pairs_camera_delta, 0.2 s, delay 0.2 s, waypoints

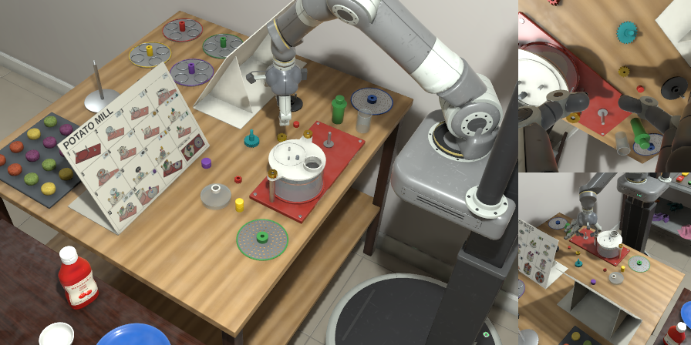R 65 -175 1846, -1 66 75, -10 -74 66, 36, tips 0 -32 158, 30 121 160, 0 28 159, -30 125 157. Camera 1373, 0 -69 -72

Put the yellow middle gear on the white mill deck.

position x=+5 y=-18 z=+25 rotation rx=+0.4 ry=+8.0 rz=+8.3 grip=+2 thumb thumb_x=+0 thumb_y=+0 thumb_z=+0 index index_x=+0 index_y=+4 index_z=-3 middle middle_x=+0 middle_y=+2 middle_z=+0 ring ring_x=+0 ring_y=+0 ring_z=+0
